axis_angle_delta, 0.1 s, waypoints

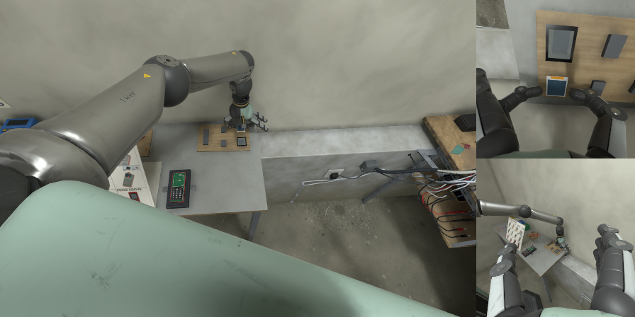R 400 -292 553, 42 90 -15, 91 -42 2, 126, tips 0 -75 145, 23 74 147, 0 74 147, -23 74 147. L 660 192 31, 3 -1 -100, -35 94 -2, 37, tips 0 29 129, 23 -102 129, 0 -27 131, -23 -103 129. Base. Head 19 60. Camera 118 20 752, 47 16 -87, 32 -95 0

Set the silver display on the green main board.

right position: 0.0 0.0 0.0; rotation: -0.67 -0.74 -0.02 0.1
left position: -0.1 0.0 -1.0; gripper: 3.6; thumb: 0.0 -0.1 0.0; index: 0.0 0.0 0.0; middle: 0.0 0.1 0.0; ring: 0.0 0.0 0.0
base: 0.0 0.1 0.0
head: -0.8 -0.8
